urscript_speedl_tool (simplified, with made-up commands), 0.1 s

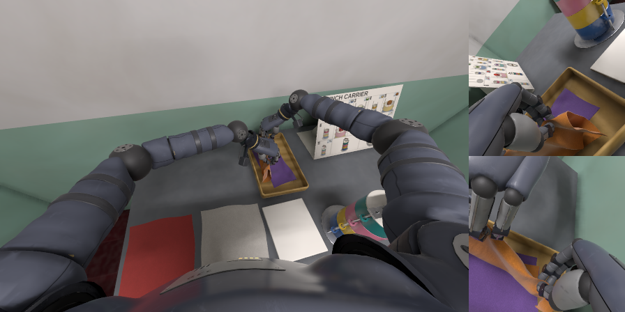R 163 561 501, 12 99 -1, -99 12 3, 0, tips 16 41 123, 20 55 125, 4 55 125, -12 49 122, -28 51 109. L 142 549 361, 16 99 7, -99 15 4, 0, tips 15 -46 122, 21 -58 125, 4 -57 124, -12 -55 122, -28 -57 109. Base. Head -9 54. Camera 658, 0 81 58, 100 0 0

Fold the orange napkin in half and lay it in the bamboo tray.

right: speedl(in_tool([0.000, 0.000, 0.000, 0.00, 0.00, 0.00]), a=5)
right: rq_move(255)
right: set_thumb([0.000, 0.000, 0.000])
right: set_index([0.000, 0.000, 0.000])
right: set_middle([0.000, 0.000, 0.000])
right: set_ring([0.000, 0.000, 0.000])
right: set_little([0.000, 0.000, 0.000])
left: speedl(in_tool([0.007, 0.007, -0.001, -0.05, 0.07, 0.03]), a=5)
left: rq_move(255)
left: set_thumb([0.000, 0.000, 0.000])
left: set_index([0.000, 0.000, 0.000])
left: set_middle([0.000, 0.000, 0.000])
left: set_ring([0.000, 0.000, 0.000])
left: set_little([0.000, 0.000, 0.000])
set_base([0.000, 0.000, 0.00])
set_head([0.00, 0.00])
